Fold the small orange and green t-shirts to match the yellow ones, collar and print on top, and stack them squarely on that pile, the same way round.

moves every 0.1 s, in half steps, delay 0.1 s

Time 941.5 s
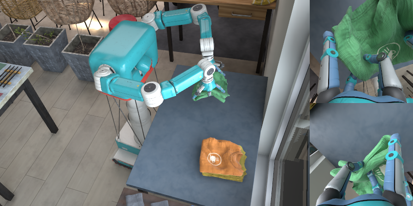C548 R539790520510599509490491599002t500501621i584500618m500516620r421500621e466744483 L544789555508599488508487401001t500514620i582500620m500500623r425500622e537736630

L500498502 B489514587
B488517591
R500498502 B488520595
Lt500475482 B488522600
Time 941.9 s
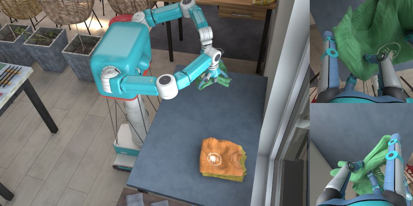C548 R547790545507599511470491595002t500501621i584500618m500516620r421500621e484744494 L545789580510599490528487405001t500514620i582500619m500500623r425500622e522736652

L500498502500498500500 B489525601
R500498500 B490527601
B491530600
B493533597
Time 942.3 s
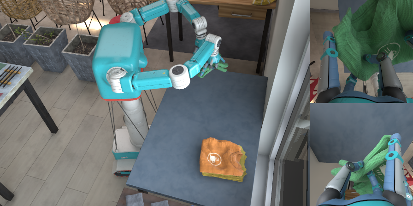C548 R550790573505599513449491586002t500501621i584500618m500516620r421500621e500744509 L540789607512599493549487414001t500514620i582500619m500500623r425500622e502736672

B495535593
B497537584
R500498500 B498540570
L501496498 B499543555
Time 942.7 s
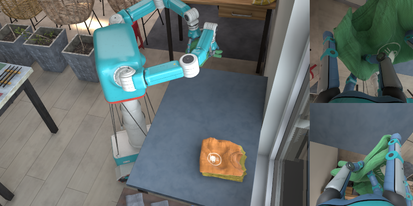C548 R548790602502599513431491572002t500501621i584500618m500516620r421500621e513744528 L531789633514599496568487427001t500514620i582500619m500500623r425500622e479736687

B500545539
R500496497 B500547530
R498496499 B501548518
L498498496500502500500 B501549509
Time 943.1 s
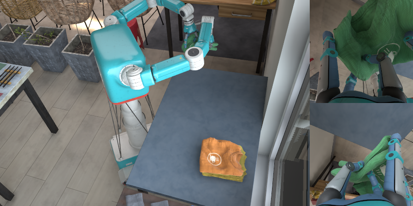C548 R546790616500599513424491564002t500501621i584500618m500516620r421500621e521744541 L526790644514599497575487435000t500514620i582500619m500500623r425500622e465736693

B498550501
R497496497 B487551495
B471548515
B458545525
